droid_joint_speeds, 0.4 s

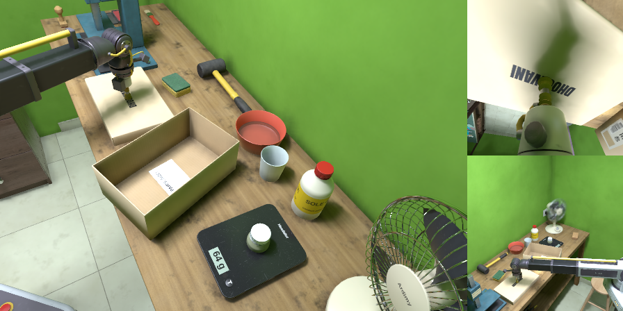R joints 19 86 154 142 0 -86 -13, 782 -251 34, 0 0 -100, -10 -99 0, 0. Torso joints 633. Camera 66 -727 689, 66 9 -74, 24 -97 9

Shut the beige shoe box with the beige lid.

[0.00, 0.05, -0.002, -0.002, 0.00, -0.05, 0.00, 1.00, 0.000]
